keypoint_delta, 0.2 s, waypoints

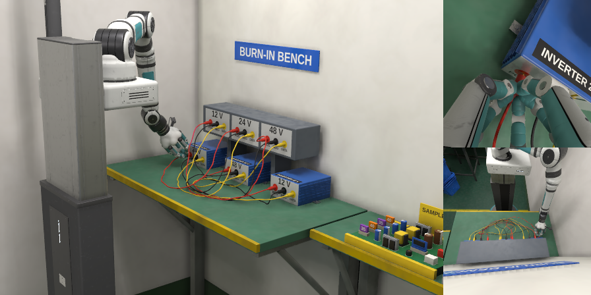R -158 698 2562, 53 75 39, 37 21 -91, 7, tips 0 -11 145, 9 -4 144, 6 8 145, -6 11 146, -11 -6 145. Base. Camera 752, 0 25 97, 100 -1 0

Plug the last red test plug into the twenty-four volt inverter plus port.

R506497505502502495498499507t500503499i496502498m497496498r503493497l505504497 B500500500
